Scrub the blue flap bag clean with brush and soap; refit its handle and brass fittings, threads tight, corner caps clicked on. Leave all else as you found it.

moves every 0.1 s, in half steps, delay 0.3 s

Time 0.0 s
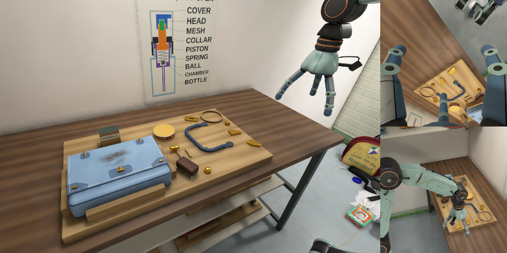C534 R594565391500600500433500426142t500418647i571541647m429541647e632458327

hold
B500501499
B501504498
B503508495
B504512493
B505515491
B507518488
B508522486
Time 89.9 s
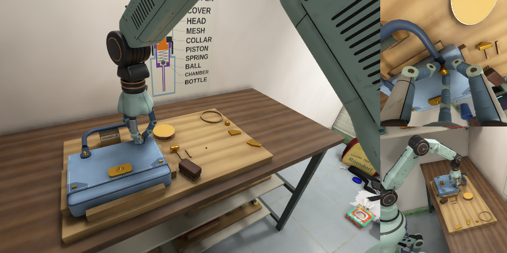C534 R466589367500600500585500447017t500484646i516502646m488514647e522480319

Rm497498500
hold
hold
Ri499501500
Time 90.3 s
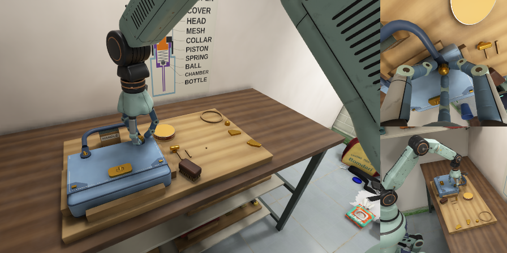C534 R466589367500600500584500446030t500477646i520510646m481513646e522480319

hold
R500502500
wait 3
R504492502500498500500t500497500i503501500m498501500
R509484505500490500500
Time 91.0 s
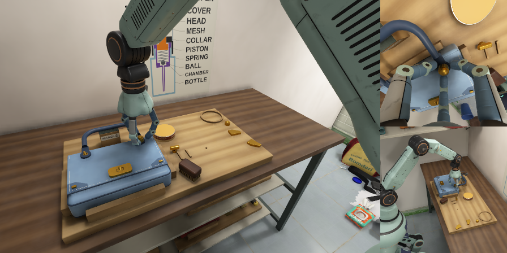C534 R466589367500600500584500446030t500477646i520512647m480512647e522480319

R528476518500470500500
R548474533500450500500
R568474548500430500500
R581480555499414498500
R587488558500408500500
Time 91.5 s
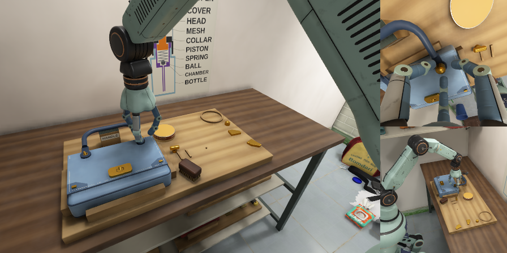C534 R469586369500600500590500456035t500474646i522513647m478513647e524478319

R586496561500408500500
R586504561500406500500
R588514560500406500500
R588518560502406499500
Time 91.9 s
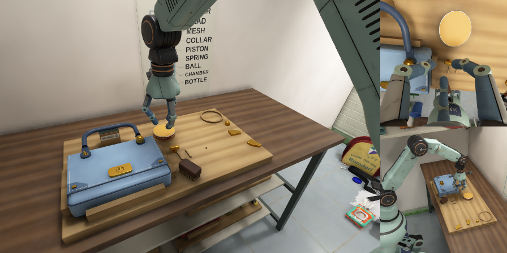C534 R486582380500600500599500514036t500474646i523513647m478513647e532475322

R585520559502406499500
R588520560500406500500
R588520560500406500500
R589520561500404500500
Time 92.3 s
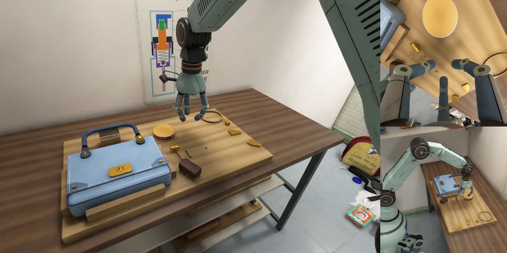C534 R505584393500600500567500574036t500474646i523513647m478513647e539477327

R588522560500404500500
R583520556501410502500
R577518553503416500500
R559514540502436499500
